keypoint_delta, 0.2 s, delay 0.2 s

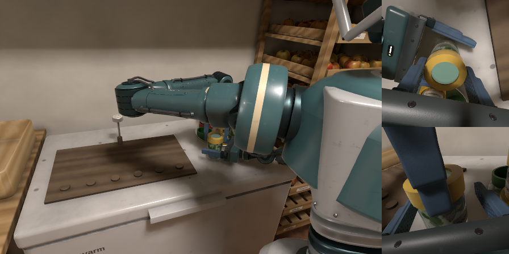R 95 459 759, -91 10 41, 41 0 91, 90. L 112 418 747, 1 100 0, -97 1 24, 59. Base. Camera 506, 2 45 89, 100 -5 0

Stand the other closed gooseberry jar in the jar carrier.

R500499500492500482508500518 L496427523506499496493500507 B500500500
